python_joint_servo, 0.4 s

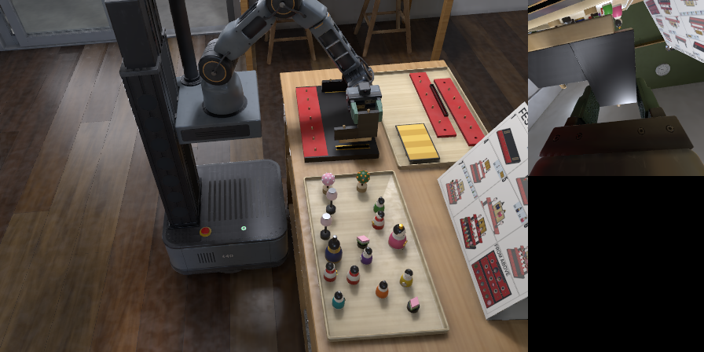R joints 13 38 107 -97 83 -32, 483 -288 127, -6 -100 -3, 100 -6 5, 57. Torso joints 349. Base. Camera 170 -1308 962, 0 70 -72, 100 -6 -6
arm.servo_j([0.228, 0.667, 1.861, -1.694, 1.450, -0.554])
arm.gripper.move(0.057)
torso.move(0.349)
base.move(0.000, 0.000, 0.000)

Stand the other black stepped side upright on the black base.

arm.servo_j([0.244, 0.701, 1.872, -1.743, 1.460, -0.563])
arm.gripper.move(0.047)
